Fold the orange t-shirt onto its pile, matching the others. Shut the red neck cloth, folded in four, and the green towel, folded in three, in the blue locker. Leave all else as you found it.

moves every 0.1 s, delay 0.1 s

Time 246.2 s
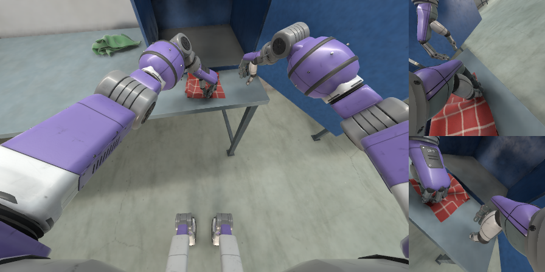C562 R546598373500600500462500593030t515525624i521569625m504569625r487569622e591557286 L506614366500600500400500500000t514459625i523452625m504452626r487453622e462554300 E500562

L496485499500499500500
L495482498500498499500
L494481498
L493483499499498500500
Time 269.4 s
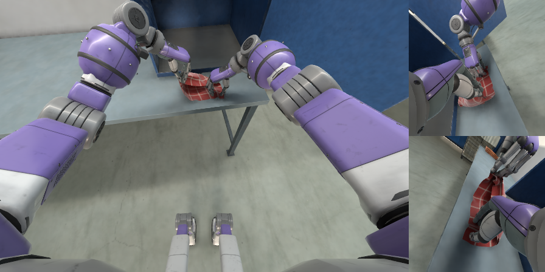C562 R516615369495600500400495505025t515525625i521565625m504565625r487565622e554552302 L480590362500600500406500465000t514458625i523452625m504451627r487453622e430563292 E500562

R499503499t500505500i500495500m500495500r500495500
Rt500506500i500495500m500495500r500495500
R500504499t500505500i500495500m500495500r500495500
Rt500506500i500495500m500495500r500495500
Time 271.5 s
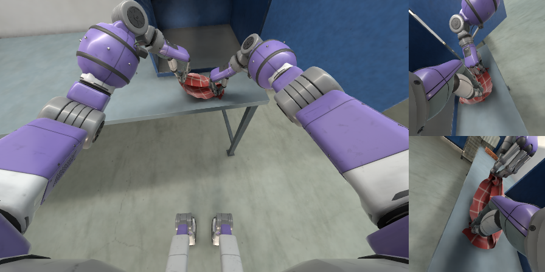C562 R516613369495600500400495505000t515539625i522549625m505549626r487547622e556553301 L480589362500600500406500465000t514458625i523452625m504451627r487453622e430562292 E500562

R501464497 L493485497
R500464496499500499500 L493483496
R501464495499501499500 L492481493499499500500
R500464493 L491479491
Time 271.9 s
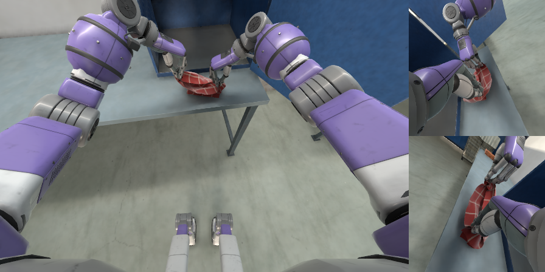C562 R516599368497600500400497505000t515539625i521549625m505549626r487547622e563551301 L477583361500600501406500465000t514458625i523452625m504451627r487453622e427560292 E500562

R499464491500500499500 L490477491
R499463490500500499500e514489500 L489475490500499500500t503478491
R499464489499501499500e513488500 L489474488
R499466488e510489500 L490474487500499500500
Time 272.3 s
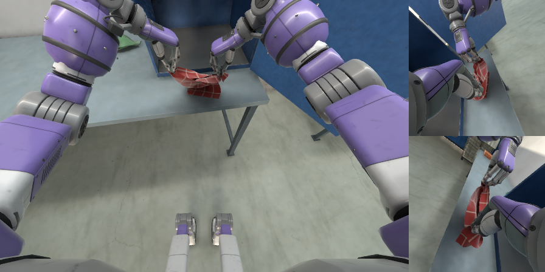C562 R516582365498600500400498505000t515539625i521549625m505549626r487547622e570547301 L473573357500600500407500464000t514458625i523452625m504451627r487453622e423558291 E500562

R498465487e509490500 L490474487499499500500
R499467487500500499500e509490500 L491475486499499500500
R499468486 L491475485500499500500
R499469484499501500500 L492476484500499500500
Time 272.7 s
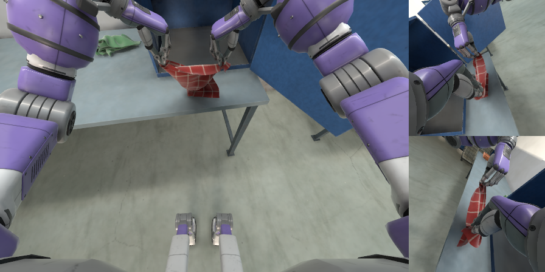C562 R516568359500600500400500506000t515539625i521549625m505549626r487547622e574543301 L469562351500600500407500462000t514458625i523452625m504451627r487453622e418555291 E500562

R500469482 L492476482499498500500e485487496
R500470480 L493476479e481484495
R501471479 L494475477500499500500e478482493
R501471477 L495476475500499500500e480483493
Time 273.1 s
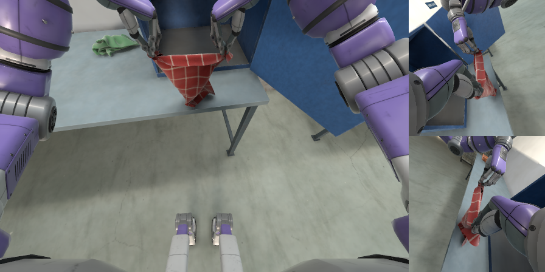C562 R516554351500600500400500507000t515539625i521549625m505549626r487547622e578539300 L465551343500600500408500460000t515456624i523454624m504450627r487453622e412550289 E500562

R501471476 L495476475500498500500e484484493
R501473475500501500500 L495476474e482482491
R501478479 L496480477499499500500e485484492
R501483483 L497485482e490488495
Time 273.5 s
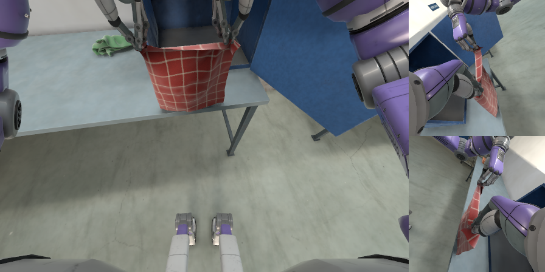C562 R516542341500600500400500508000t515539625i521549625m505549626r487547622e582536299 L463541332500600501409500458000t514456624i523453624m504450627r487453622e404543285 E500562

R500491491 L499492490e496496498
hold
hold
R500500500 L500500501
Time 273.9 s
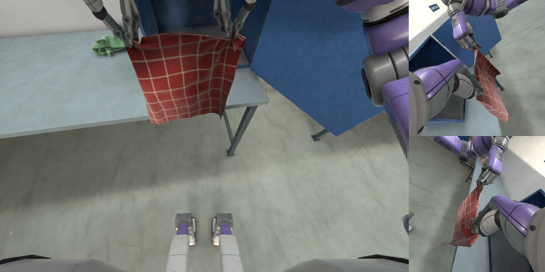C562 R516537336500600500400500508000t515539625i521549625m505549626r487547622e583534299 L463536327500600500409500458000t514456624i523453624m504450627r487453622e401540284 E500562

hold
hold
hold
hold
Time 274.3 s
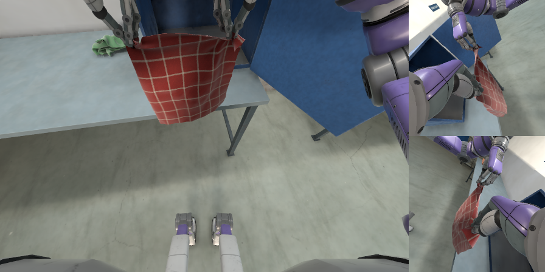C562 R516537336500600500400500508000t515539625i521549625m505549626r487547622e583534299 L463536327500600500409500458000t514456624i523453624m504450627r487453622e401539284 E500562

E500496
E500478
E500453
E500434
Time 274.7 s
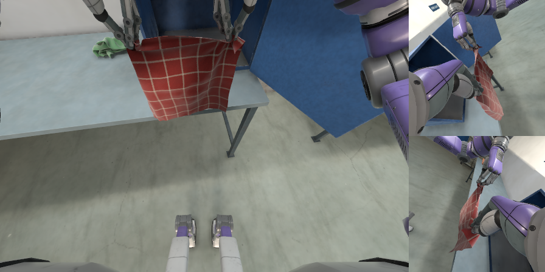C560 R516538336500600500400500508000t515539625i521549625m505549626r487547622e583534298 L463537327500600500409500458000t514456624i523453624m504450627r487453622e401540284 E500561

E500437
E500458
hold
hold
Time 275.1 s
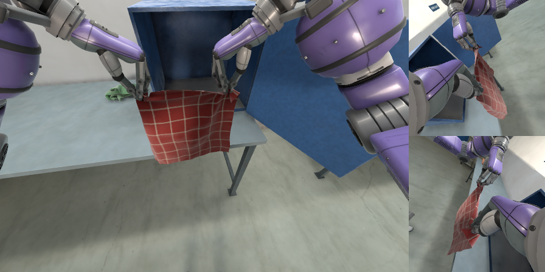C546 R516542332500600500400500508000t515539625i521549625m505549626r487547622e583539295 L463541322500600500409500458000t514456624i523453624m504450627r487453622e401544280 E500546

hold
hold
hold
hold
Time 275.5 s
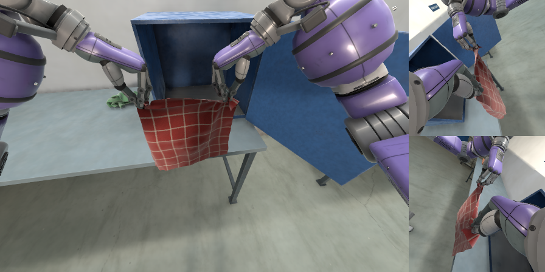C544 R516543331500600500400500508000t515539625i521549625m505549626r487547622e583539294 L463542322500600500409500458000t514456624i523453624m504450627r487453622e401545279 E500545

hold
hold
hold
hold
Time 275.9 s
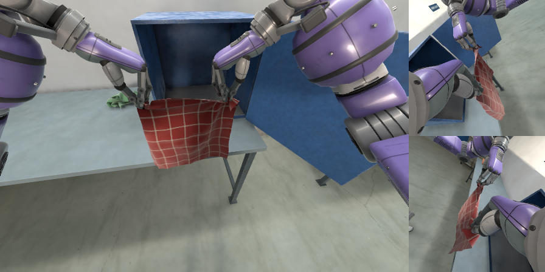C544 R516543331500600500400500508000t515539625i521549625m505549626r487547622e583539294 L463542322500600500409500458000t514456624i523453624m504450627r487453622e401545279 E500545

hold
hold
hold
hold
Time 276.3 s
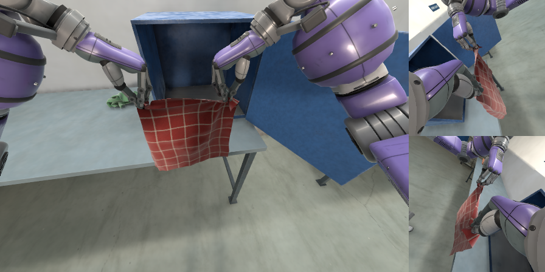C544 R516543331500600500400500508000t515539625i521549625m505549626r487547622e583539294 L463542322500600500409500458000t514456624i523453624m504450627r487453622e401545279 E500545

hold
hold
hold
hold
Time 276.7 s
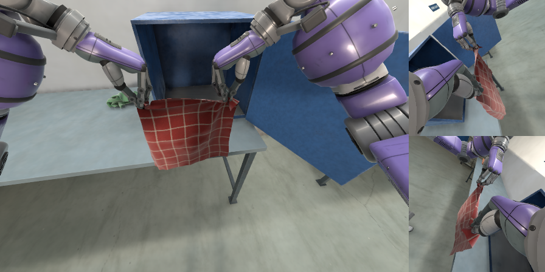C544 R516543331500600500400500508000t515539625i521549625m505549626r487547622e583539294 L463542322500600500409500458000t514456624i523453624m504450627r487453622e401545279 E500545

hold
hold
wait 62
R501505500 L501505500500497500500
R503512499500501500500 L502511500500493500500
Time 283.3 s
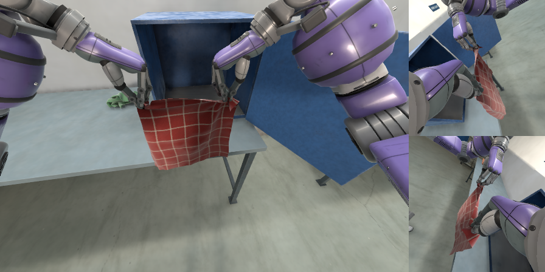C544 R516543331500600500400500508000t515539625i521549625m505549626r487547622e583539294 L463542322500600500410500457000t514456624i523453624m504450627r487453622e401545279 E500545

R504519498500502500500t507546472 L503519501500489500500
R505523498500502500500 L504523502500487500500
R505525498500502500500 L504525502500486500500
R506526498500502500500 L504527502501485500500
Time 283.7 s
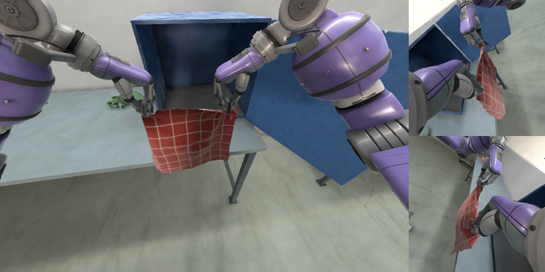C544 R518551331500600500401500510000t515539625i521549625m505549626r487547622e586544292 L464550323500600499418500443000t514456624i523453625m504450627r487453622e399549276 E500545

R506526498500502500500 L504527501501485500500
R506526498500502500500 L504526501500485500500
R505525498500502500500 L504525502500485500500
R506526498500503500500 L504527502500485500500
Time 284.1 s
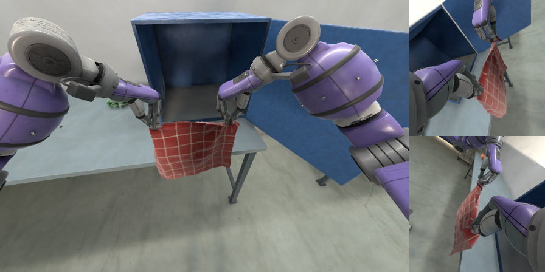C544 R520562330500600500401500513000t515539625i521549625m505549626r487547622e590551288 L466562323500600500433500426000t514455624i523453625m504450627r487453622e398554272 E500545

R506526498 L504526502500485500500
R506525498500502500500 L504526501500486500500
R506525498500502499500 L504525502500486500500
R505526498500502499500 L504526502500485500500
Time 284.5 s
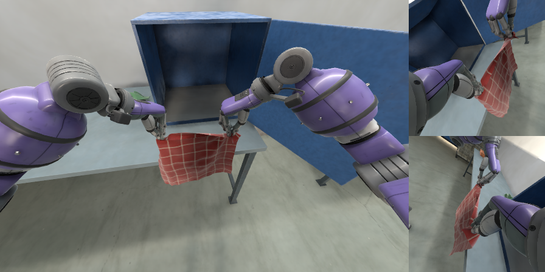C544 R523574329500600500401500517000t515539625i521550625m505549626r487547622e594557283 L468573324501600500451500413000t514455624i523453625m504450627r487453622e398560269 E500545

R505526498500502500500e508508489 L504526502501485501500
R505525498500503500500 L504526501501486501500
R506525498 L504526501500485500500
R506526498500502500500 L504527502500485500500
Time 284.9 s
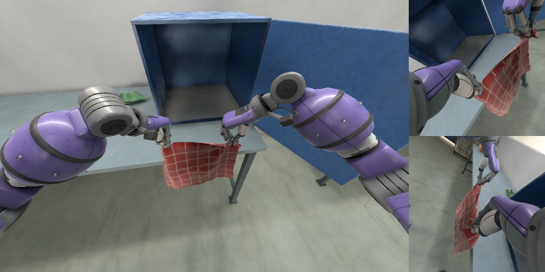C544 R525585328500600500402500520000t515539625i521550625m505549626r487547622e597561278 L469585325500600500472500404000t515455624i523452625m504450627r487453622e401566268 E500545

R506526498500502500500 L504526502500485500500
R505526498500502500500 L504526502500485500500
R505525498500503500500 L504526501500485501500
R506524498 L504525501500486501500
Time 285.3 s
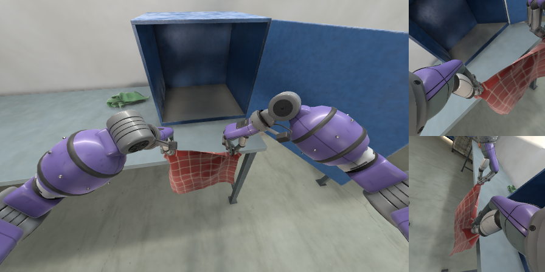C544 R527596327500600500403500523000t515539625i521550625m505549626r487547622e599566273 L471596326501600500494500400000t515454624i523452625m504450627r487453622e406573267 E500545

R505520498500502500500 L503520501500489500500
R503515499 L502515501500492500500
R502508500 L501508501
hold
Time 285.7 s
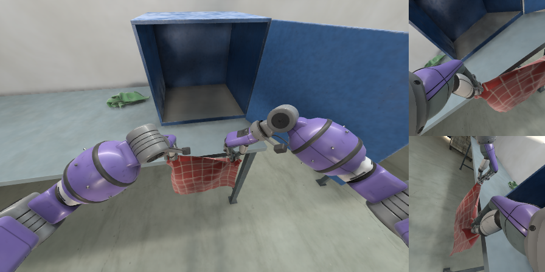C544 R529604327500600500403500525000t515539625i521550625m505549626r487547622e600569269 L473604326501600500509500400000t515454624i523452625m504450627r487453622e411578266 E500545

R500500500
hold
L500500500500499500500
hold
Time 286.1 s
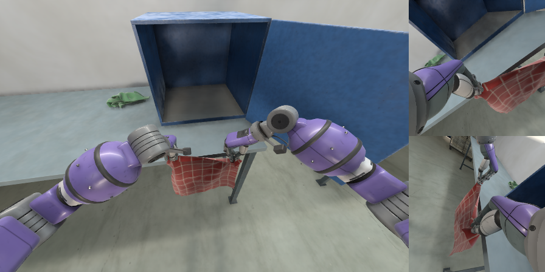C544 R529604327500600500403500525000t515539625i521550625m505549626r487547622e600569269 L473604326500600500509500400000t515454624i523452625m504450627r487453622e411579266 E500545

hold
hold
hold
hold
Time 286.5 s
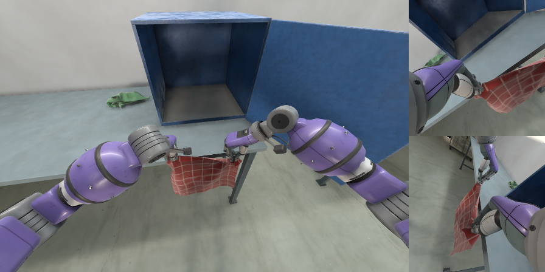C544 R529604327500600500403500525000t515539625i521550625m505549626r487547622e600569269 L473604326500600500510500401000t515454624i523452625m504450627r487453622e412579266 E500545

hold
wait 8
B500502500
B500505501
B499508501
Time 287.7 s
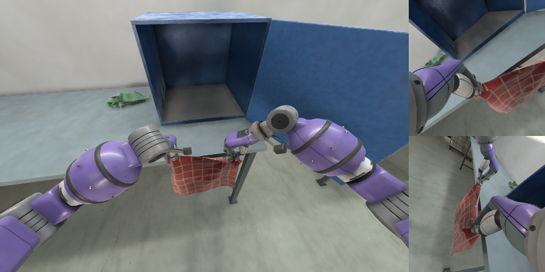C544 R529604327500600500403500525000t515539625i521550625m505549626r487547622e600569269 L473604326500600500510500400000t515454624i523452625m504450627r487453622e412579266 E500545

B499510502
L499500499 B499512502
B499514502
B498516502
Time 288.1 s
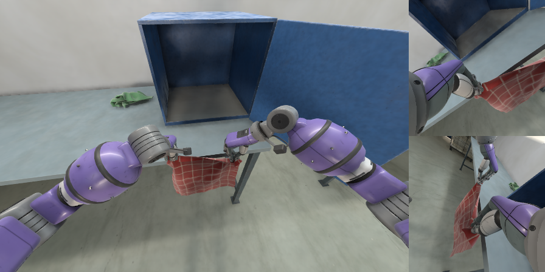C544 R529604327500600500403500525000t515539625i521550625m505549626r487547622e601569269 L473604326500600500510500400000t515454624i523452625m504450627r487453622e412579266 E500545

B498518503
B498520504
B498522504
B498524504
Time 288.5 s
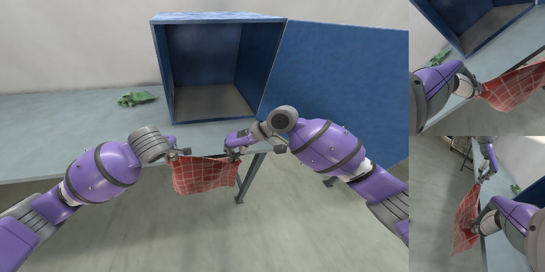C544 R529604327500600500403500525000t515539625i521550625m505549626r487547622e601569269 L473604326500600500510500400000t515454624i523452625m504450627r487453622e413579267 E500545

B498527504
B498528504
B497530505
B497531505
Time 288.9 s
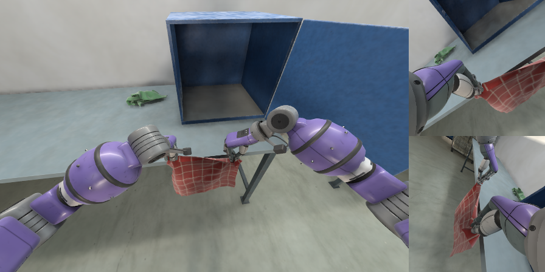C544 R529604327500600500403500525000t515539625i521550625m505549626r487547622e602569269 L473604326500600500510500400000t515454624i523452625m504450627r487453622e413579267 E500545

B497532505
B497534505
B497536506
B497537506
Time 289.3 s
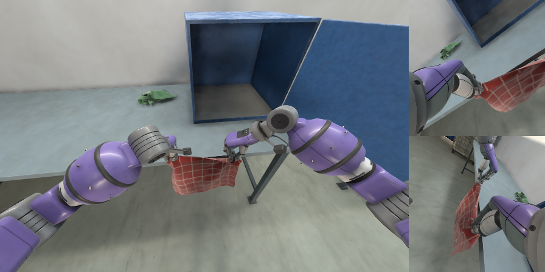C544 R529604327500600500403500525000t515539625i521550625m505549626r487547622e602569269 L472604326500600500510500400000t515454624i523452625m504450627r487453622e413579267 E500545

B496537506
B496538506
B496539506
B496540507
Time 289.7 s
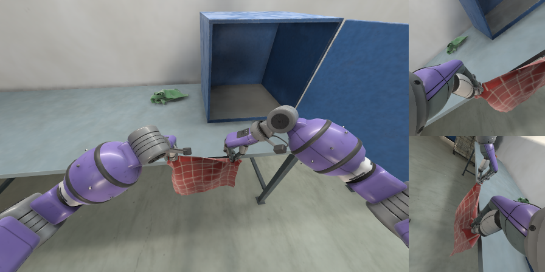C544 R529604327500600500403500525000t515539625i521550625m505549626r487547622e602569269 L472604326500600500510500400000t515454624i523452625m504450627r487453622e414579267 E500545

B496540507
B497541507
B497540506
B496541506
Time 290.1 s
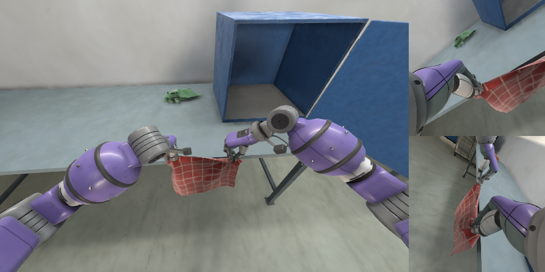C544 R529604327500600500403500525000t515539625i521550625m505549626r487547622e603569269 L473604326501600500510500400000t515454624i523452625m504450627r487453622e414579267 E500545

B496541506
B496539507
B496539507
B497539506
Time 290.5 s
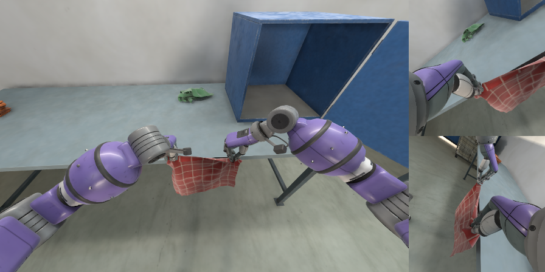C544 R529604327500600500403500525000t515539625i521550625m505549626r487547622e603569269 L473604326501600500510500400000t515454624i523452625m504450627r487453622e414579267 E500545

B497539506
B496537506
B496536506
B497535506
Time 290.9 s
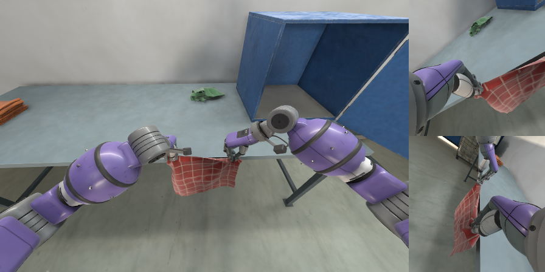C544 R529604327500600500403500525000t515539625i521550625m505549626r487547622e603569269 L473604326501600500510500400000t515454624i523452625m504450627r487453622e414579267 E500545

B497535506
B497533505
B497532505
B497529505
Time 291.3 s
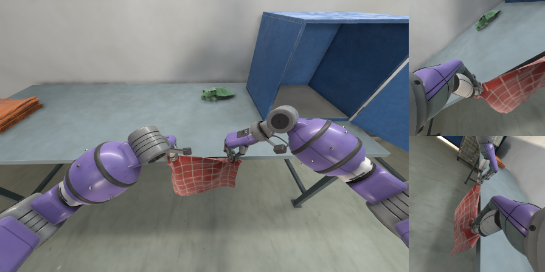C544 R529604327500600500403500525000t515539625i521550625m505549626r487547622e602569269 L473604326501600500510500400000t515454624i523452625m504450627r487453622e414579267 E500545

B498528504
B498527504
B498525504
B498523504
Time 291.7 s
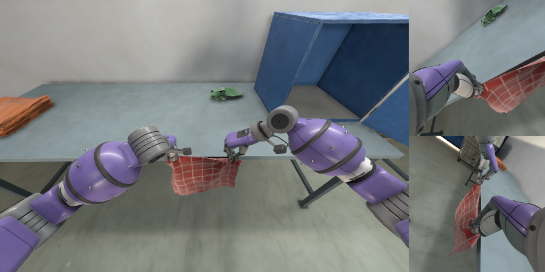C544 R529604327500600500403500525000t515539625i521550625m505549626r487547622e602569269 L473604326501600500510500400000t515454624i523452625m504450627r487453622e413579266 E500545

B498521503
R501500500 B498519503
B498517503
B499514503
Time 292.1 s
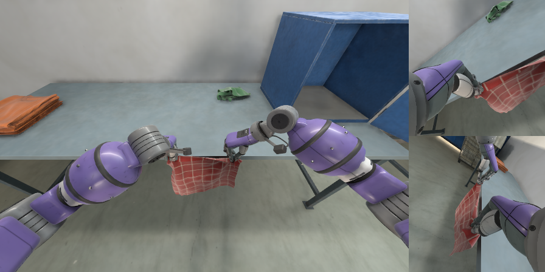C544 R529604327500600500403500525000t515539625i521550625m505549626r487547622e601569269 L473604326501600500510500400000t515454624i523452625m504450627r487453622e413579266 E500545

B499512502
B499510501
B499507501
B500505501
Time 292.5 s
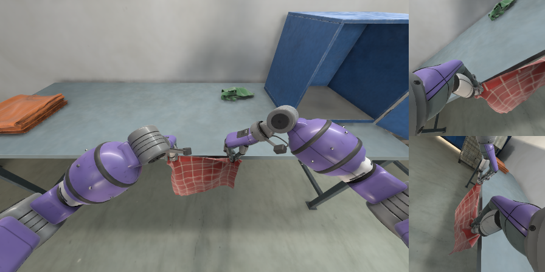C544 R529604327500600500403500525000t515539625i521550625m505549626r487547622e601569269 L473604326501600500510500400000t515454624i523452625m504450627r487453622e412579266 E500545

hold
B503501500
B511500500
B523500500
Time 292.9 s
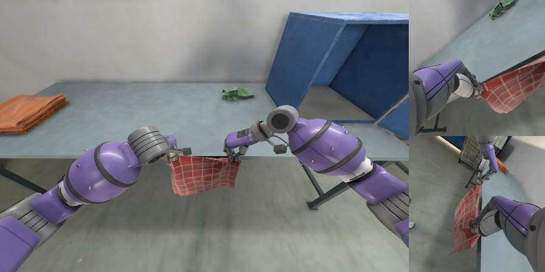C544 R529604327500600500403500525000t515539625i521550625m505549626r487547622e600569269 L473604326501600500510500400000t515454624i523452625m504450627r487453622e412579266 E500545

B536500500
B546500500
B555500500
B561500500
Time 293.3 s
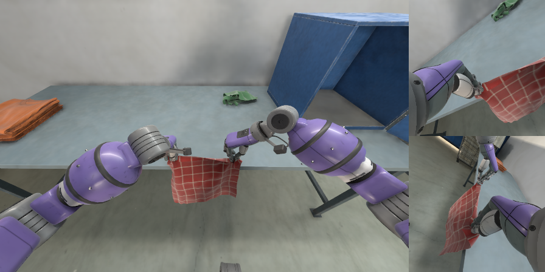C544 R529604327500600500403500525000t515539625i521550625m505549626r487547622e600569266 L473604326501600500510500400000t515454624i523452625m504450627r487453622e412579263 E500545

B563500500
B565500500
B563500500
B558500500
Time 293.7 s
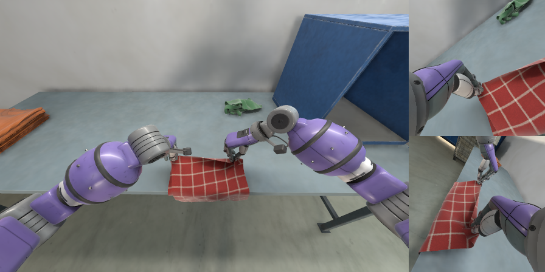C544 R529604327500600500403500525000t515539625i521550625m505549626r487547622e600569265 L473604326500600500510500400000t515454624i523452625m504450627r487453622e412579263 E500545

B551500500
B543500500
B534500500
B521500500
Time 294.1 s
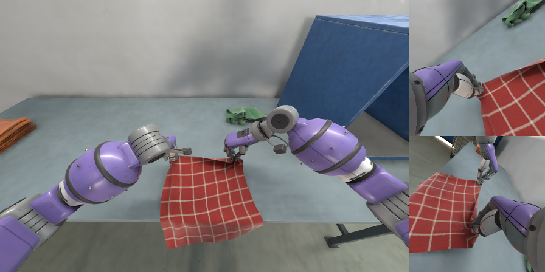C545 R529604327500600499403500525000t515539625i521550625m505549626r487547622e600569267 L473604326500600500510500400000t515454624i523452625m504450627r487453622e412579264 E500545

B509500500
hold
hold
hold
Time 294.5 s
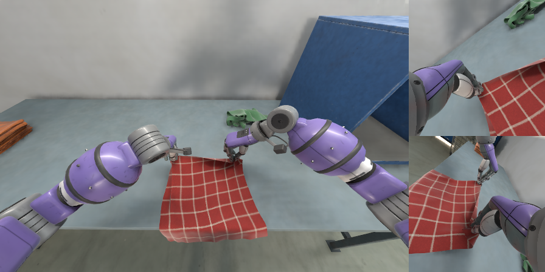C544 R529604327500600500403500525000t515539625i521550625m505549626r487547622e600569270 L473604326501600500510500400000t515454624i523452625m504450627r487453622e412579267 E500545

hold
hold
hold
hold
